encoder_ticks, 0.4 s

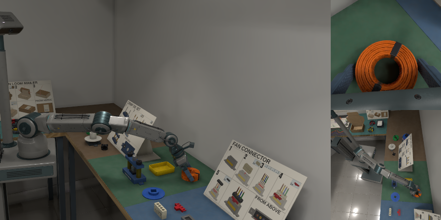R joints 30 78 34 37 -46 39 -163, 844 -293 873, 51 -19 -84, -35 -94 1, 110. Torso joints 549. Camera 164 -1706 1670, 33 90 -28, 94 -33 5
2394,2940,2439,2469,1529,2491,189,110,549

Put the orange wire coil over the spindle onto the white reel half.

2395,2938,2438,2472,1529,2490,190,84,549
